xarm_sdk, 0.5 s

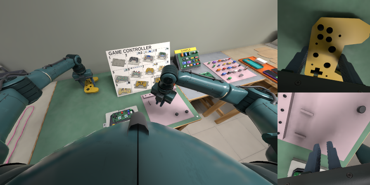R 383 -120 85, 0 0 -100, -62 -79 0, 15. L 590 375 21, -1 0 -100, 28 -96 0, 63. Base. Head 0 52. Camera 105 0 535, 62 0 -78, -1 -100 0
right.set_servo_cartesian([383.0, -120.2, 85.3, 180.0, 0.3, -38.1])
right.set_gripper_position(115)
left.set_servo_cartesian([590.3, 375.1, 21.3, -180.0, 0.3, 16.5])
left.set_gripper_position(489)
base.move(0.0, 0.0, 0.0)
head.move(-0.3, 51.6)

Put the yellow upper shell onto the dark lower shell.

right.set_servo_cartesian([382.7, -120.2, 85.5, 180.0, 0.3, -38.1])
left.set_servo_cartesian([505.2, 336.2, 54.9, -180.2, 0.4, -12.4])
left.set_gripper_position(450)
base.move(-0.1, 0.0, 0.0)
